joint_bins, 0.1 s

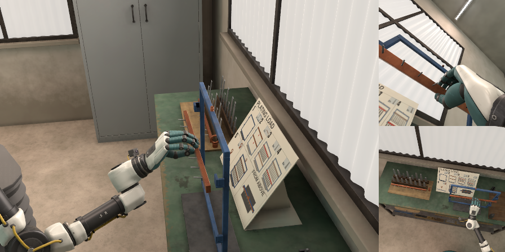R joints 7 28 90 -103 -40 120, 555 -416 1093, 82 -55 -14, 12 -7 99, 17, tips 16 29 124, 21 60 125, 4 61 125, -12 61 121, -28 59 109. Torso joints 367. Base. Camera -36 -1129 1681, 55 68 -49, 77 -64 -3

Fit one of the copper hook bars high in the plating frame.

131 129 132 138 130 117 5 128 128 128 128 128 128 128 128 128 128 128 128 128 128 128 128 128 128 128
